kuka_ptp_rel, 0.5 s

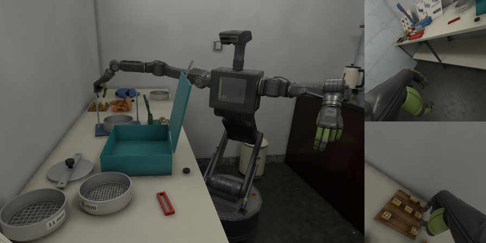R joints -21 98 20 46 86 -59 17, 352 -815 78, -1 1 -100, 57 -82 -2, 11, tips 15 29 124, 15 65 125, 6 44 74, -10 41 66, -22 39 60. L joints 100 79 -84 92 83 -70 16, 501 475 114, 0 0 -100, -100 -5 0, 40, tips 15 -19 125, 24 -74 126, 6 -74 125, -10 -40 66, -21 -39 60. Torso joints 304. Base. Camera 1446 423 477, -82 -46 -34, -49 87 3

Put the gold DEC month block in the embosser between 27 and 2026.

R: PTP_REL {A1 -4.82, A2 0.18, A3 0.68, A4 -2.19, A5 5.15, A6 3.03, A7 -3.51}
R: GRIP(10.0)
L: GRIP(40.3)
